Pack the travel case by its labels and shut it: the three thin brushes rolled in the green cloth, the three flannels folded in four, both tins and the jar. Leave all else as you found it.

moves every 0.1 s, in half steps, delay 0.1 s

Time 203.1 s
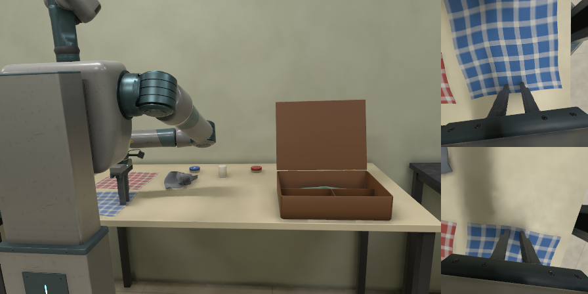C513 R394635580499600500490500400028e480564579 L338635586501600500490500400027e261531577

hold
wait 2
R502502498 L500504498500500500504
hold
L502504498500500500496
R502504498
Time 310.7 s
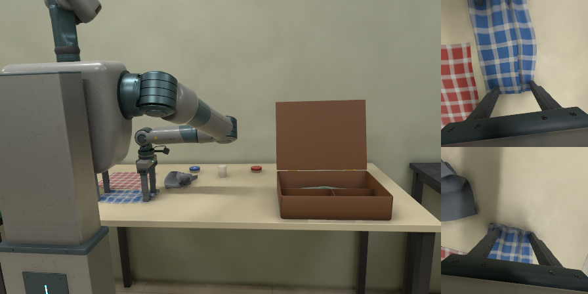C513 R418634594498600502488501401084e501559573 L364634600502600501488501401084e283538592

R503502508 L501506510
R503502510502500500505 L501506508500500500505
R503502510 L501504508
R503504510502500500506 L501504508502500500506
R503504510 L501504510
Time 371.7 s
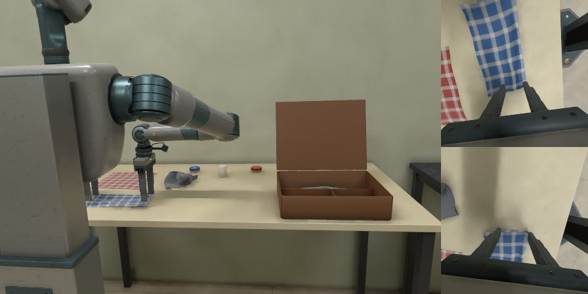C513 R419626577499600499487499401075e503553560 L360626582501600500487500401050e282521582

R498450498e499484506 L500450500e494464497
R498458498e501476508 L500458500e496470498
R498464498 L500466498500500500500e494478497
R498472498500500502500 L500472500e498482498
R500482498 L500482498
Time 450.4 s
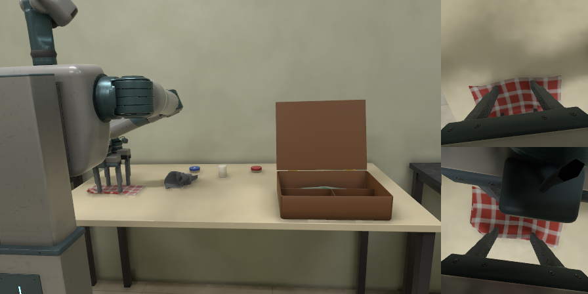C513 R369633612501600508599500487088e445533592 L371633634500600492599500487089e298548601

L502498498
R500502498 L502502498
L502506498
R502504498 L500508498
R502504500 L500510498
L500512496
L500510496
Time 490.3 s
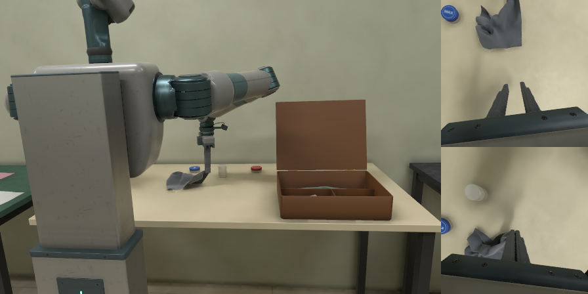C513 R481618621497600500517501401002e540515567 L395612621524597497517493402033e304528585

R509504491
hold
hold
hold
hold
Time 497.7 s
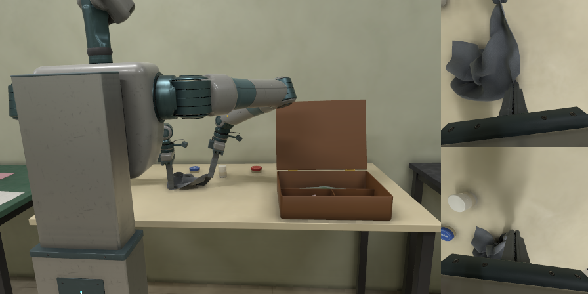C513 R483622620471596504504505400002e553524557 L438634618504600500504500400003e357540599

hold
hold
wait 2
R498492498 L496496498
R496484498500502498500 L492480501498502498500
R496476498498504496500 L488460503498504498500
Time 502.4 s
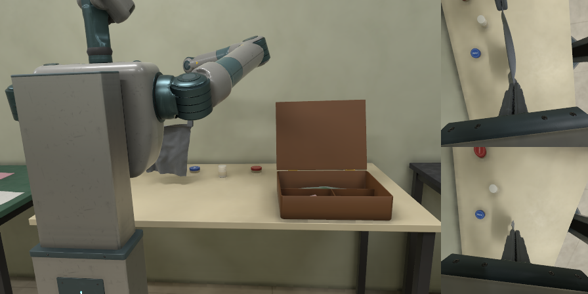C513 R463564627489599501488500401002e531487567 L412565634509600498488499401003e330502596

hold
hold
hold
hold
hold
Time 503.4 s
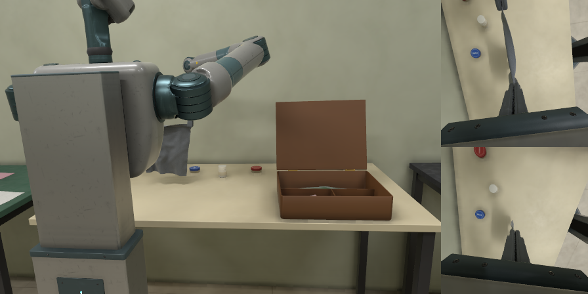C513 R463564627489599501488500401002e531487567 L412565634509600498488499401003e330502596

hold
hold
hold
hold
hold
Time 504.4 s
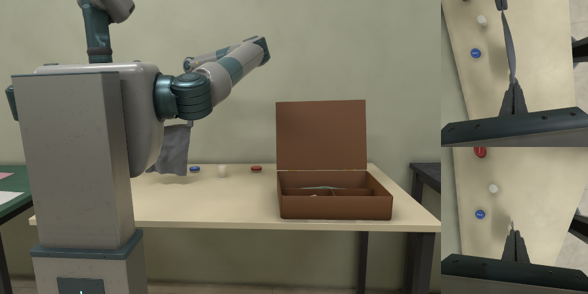C513 R463564627489599501488500401002e531487567 L412565634509600498488499401003e330502596

hold
hold
R500498502508500499500 L500500502508500499500
R501500506516500498500 L501502506518500498500e487496495
R503502510526502497500 L501504510528500497500
R503502510532502496500 L501506512532500495500
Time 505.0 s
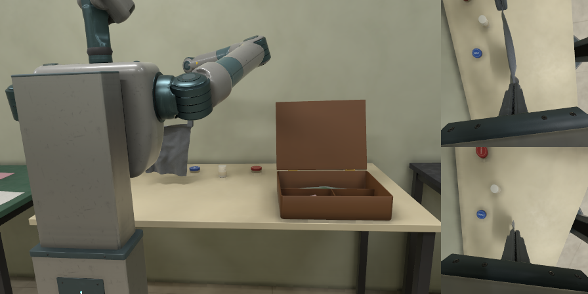C513 R463564628489599505488503401002e532487567 L412566634509600502488503401003e329502595

R501502512536502496500 L503506512536498494500
R502502514538502496500 L504508514538498494500
R502504516538502496500e514486484 L504508514538498494500
R502504514536502496500 L504508514536500494500
R501502512532502496500 L503506512532500495500
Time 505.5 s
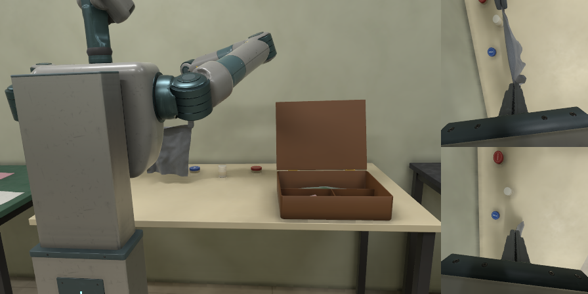C513 R463565631492595529486528405002e536484563 L413567638512596527489528405003e323502593

R499500510528502497500 L503504510530500495500
R501500508524502497500 L503504510526500495500
R501500508522500498500 L501504508522500496500e490508497
R501502506518500498500 L501502506518498496500
R500500504514500500500 L502500504514500496500
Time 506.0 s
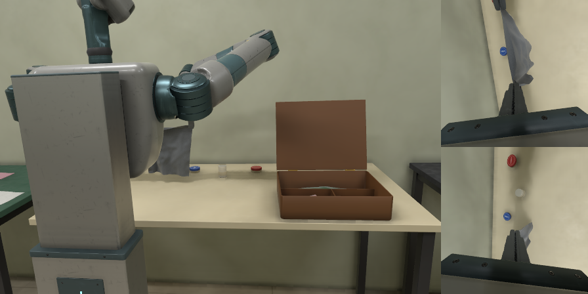C513 R464566634495588548486547413002e538483561 L413569640515588546491547412003e320504592

R498500500510500501500 L502498500510500499500
hold
R500498498 L500498498
hold
hold
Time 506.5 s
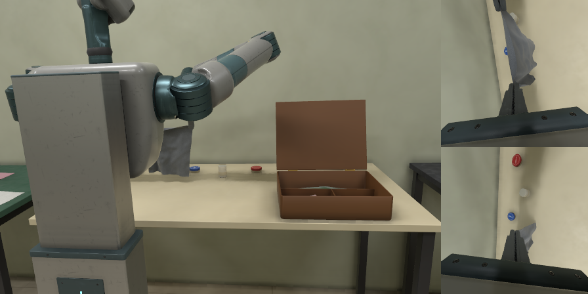C513 R463566635495584554486553416002e539484561 L413569641516584551492553416003e319504592

hold
hold
R502498498
L502500498
hold
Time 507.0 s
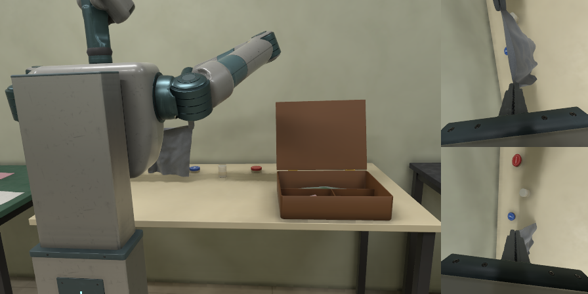C513 R464566635495584554486553416002e539484561 L413569641516584551492553416003e319504592

hold
hold
hold
hold
hold
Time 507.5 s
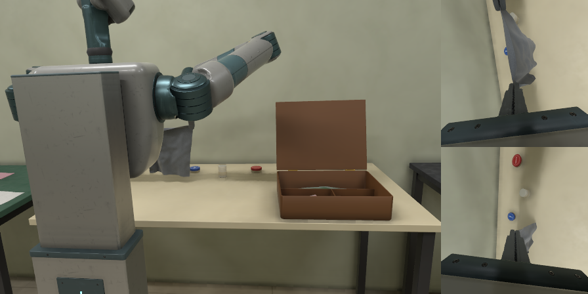C513 R464566635495584554486553416002e539484561 L414570641516584551492553416003e319504592

hold
hold
hold
hold
hold
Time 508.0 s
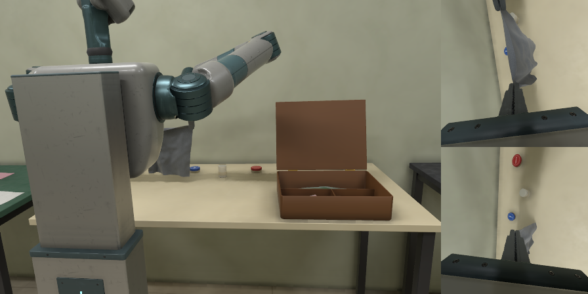C513 R464566635495584554486553416002e539484561 L414570641516584551492553416003e319504592

hold
R493500509 L491500509
R484502520 L482502522
R474504535 L472506535
R467506546 L467508546
R462506555502502498500e444508538 L462508553
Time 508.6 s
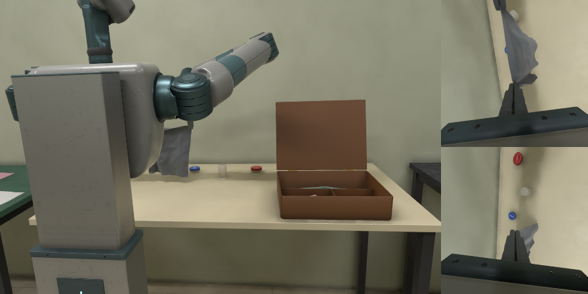C513 R462567638495584553486552416002e537485563 L412570644516584551491553416003e318505592

R458508559e442510539 L458508559
R458508559e438514539 L456510561500498498500
R456506561e438520539 L456510561
R456506561e440522537 L456510561
R459508563e439524535 L456510561
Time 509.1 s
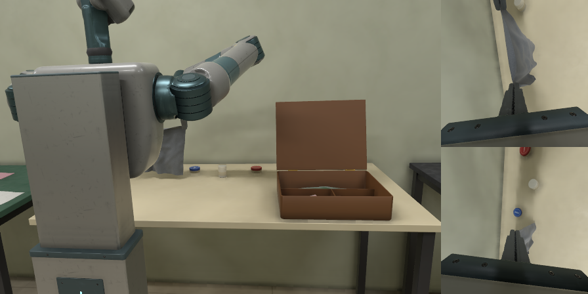C513 R453569651496584554486553416002e525487571 L403573657517585551492552415003e314508590

R465514562 L463516562
R471518564 L471522564
R483528560 L483532562
R492536553 L492542553
R496544523498500500500 L497550525498500502500
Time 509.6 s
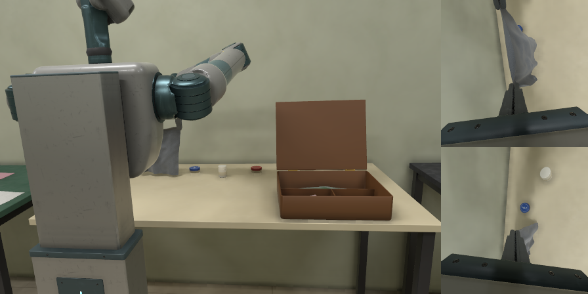C513 R445573666496584553486552416002e511494578 L395578672517585551493552415003e314513591

R497550490496500500500 L495552492496500502500
R495548456496500500500 L494548460492500503500e496516498
R493542438496498500500 L494540442490500503500
R492536430494498501500 L493532434488500503500
R492536428492500501500 L492530430486500504500
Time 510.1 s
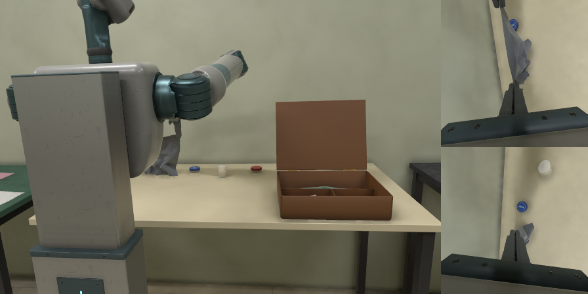C513 R444583663496585552486551415002e512498579 L394588670516587548492549413003e314516591

R494538430e512506497 L492534430486500504500
R494540430 L493536434486500504500
R493544434498500502500 L493540436486500504500
R493548436 L493542440484500504500
R493552438 L496546442484502504500
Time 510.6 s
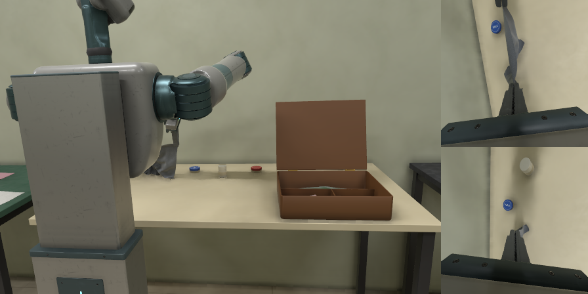C513 R442591649495587549486548413002e515500578 L392596656513591539491541409003e310518589

R493552440 L494546444484502504500
R495552440 L494548442486500504500
R495554440 L494548442486500502500e498516498
R495552440 L494548442486500502500
R493554440498498502500 L494546444484500502500
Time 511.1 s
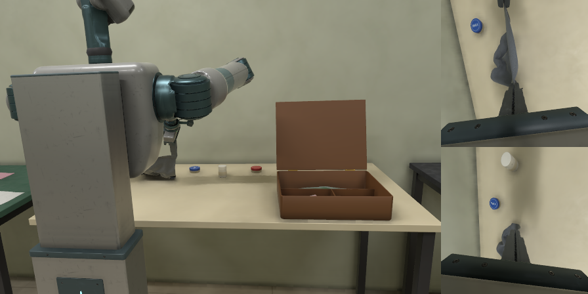C513 R441603637494587549486548413002e517506579 L391606644511595529490530405003e309522588

R494552442e502540502 L494546444484500504500
R494554442e498540504 L494548444484500504500
R493552440 L494548442484502504500
R493552440 L494544444486502504500
R495552440 L494544442484500504500
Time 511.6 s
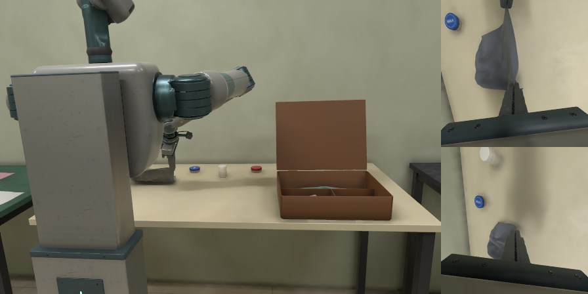C513 R439614625493588548486547413002e517514579 L389616633510598519489520403003e308525588

R494546444 L496538446484500504500
R494540448 L497534450482500504500
R495534452e494536501 L495530454484500504500
R497530456e494532501 L496524460484500504500
R496524462e496526500 L496518464486500504500
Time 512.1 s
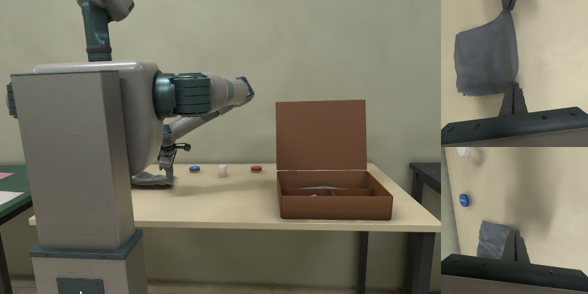C513 R438624613493588548486547413002e517524579 L388625622507599507488508401003e309530587

R498520468e494522501 L497514470488502503500
R497514476e494516501 L497510476492502503500
R500510482e496510500 L498508484494500503500
hold
R502500496 L502500496
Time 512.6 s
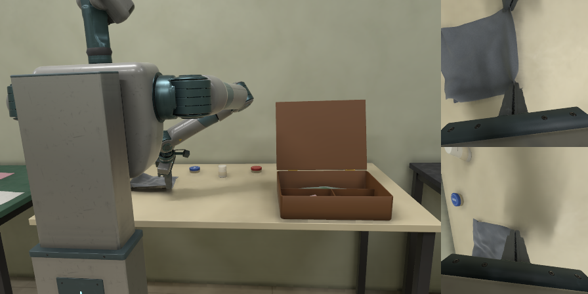C513 R437629607493588548486547413002e516528579 L387629617505600499488500401003e309532588

L502498498500500500500
hold
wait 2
R504500498502500500500 L503498494500498500500
R510500497502498500500 L509500489500496500500
R516502496502496498500 L512500483500494500500
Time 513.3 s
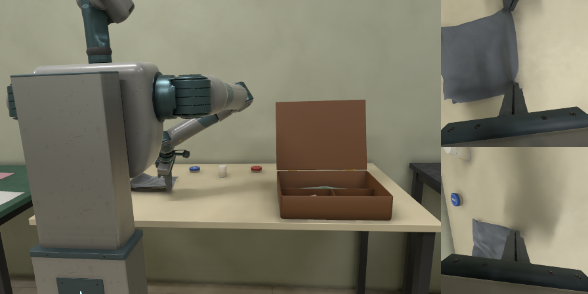C513 R437629607493587548486547413002e515529579 L388629616505600499488499401003e310532588

R520502496502494498500 L516500478500494500500
R520502496502492496500 L517500476500492500500
R522502496502492496500 L519502476500492500500
R522504496500492496500 L519504476500492500500
R522506496500492496500 L520506478500490500500
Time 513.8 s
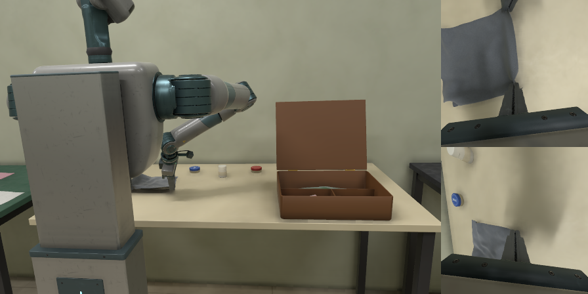C513 R441630607493587549491548413002e518528578 L391630612505600499494500400003e311533588

R522506498502492496500 L520506478500490500500
R522506498502492496500 L520508480500490500500
R520506498502492496500 L518508482500492500500
R518506496502492496500 L517508486500492500500
R514504496 L513508491500494500500
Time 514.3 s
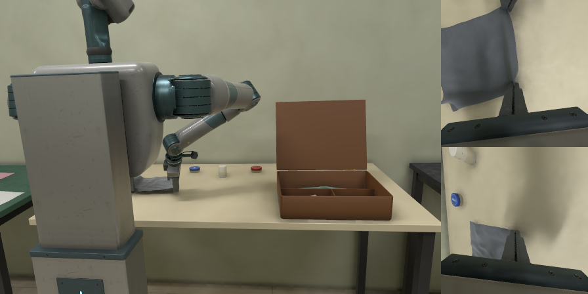C513 R446632606492587549499549413002e522528577 L395632608505600500501500400003e314536589

R512502497500496498500e513508494 L512508497e519500508
R510502497e515516492 L510506499500498500500e515500506
Re517520490 L508504501500498500500
hold
hold
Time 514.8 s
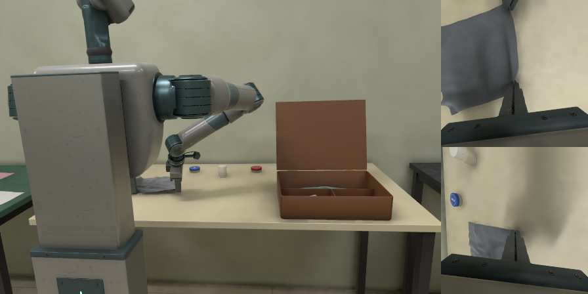C513 R447632606492587548501548412002e525530575 L397633608505600500503499400003e316536590

hold
hold
L502498498500500500514
L501498494500500500506
L501498492500500500509
L501498490
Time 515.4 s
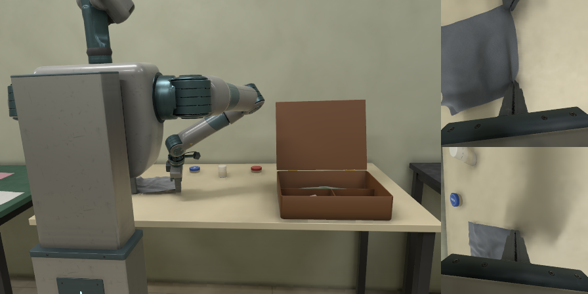C513 R447632606492587548501548413002e525531575 L397633608505600499503499400003e316536590

L501498490500500500514
L501498490
L501498492500500500504
L499498492
L499500492500500500504
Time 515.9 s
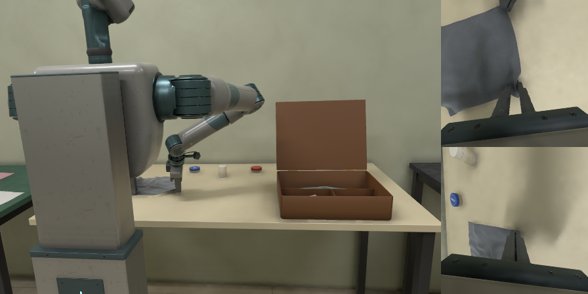C513 R447632606492587548501548413002e525531575 L397633606505600499503499400021e316536590

L501502490
L501504490500500500504
L503506490
L501506490500500500505
L501506490
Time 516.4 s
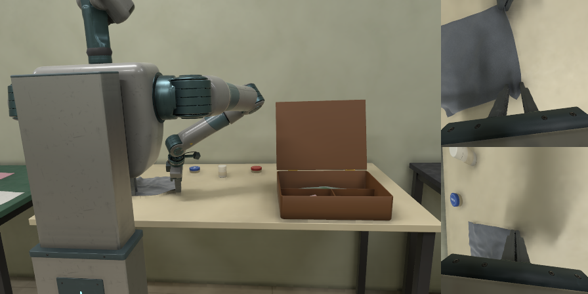C513 R447632606492587548501548413002e525530575 L398634605506600499503499400034e316537590

L501506490
hold
hold
hold
R502496498500500498514 L499498494
R502494496500498498517 L500488496
